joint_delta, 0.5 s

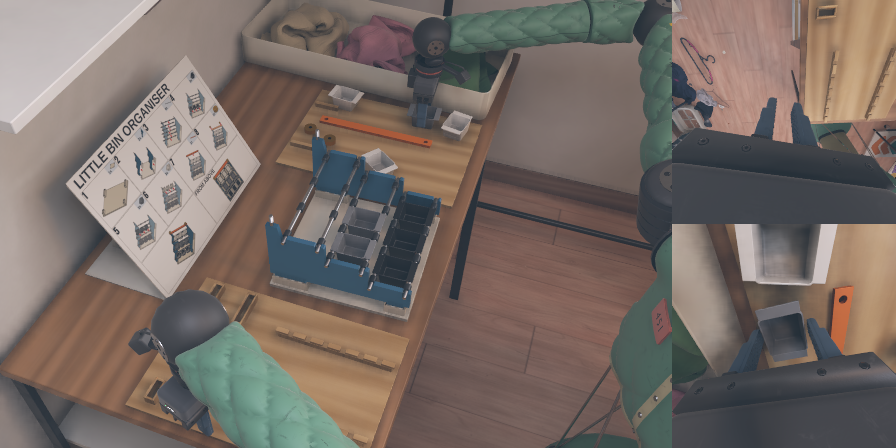R joints 77 108 -79 113 93 -86 21, 448 -767 37, 0 0 -100, 29 96 0, 62. L joints 119 32 -112 89 -66 86 13, 841 133 226, 0 0 -100, -62 -79 -1, 22. Torso joints 489. Camera 679 604 1105, -1 -69 -73, -100 2 0

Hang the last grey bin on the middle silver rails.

R538496492504500469507485 L498501499502498497501500 T505
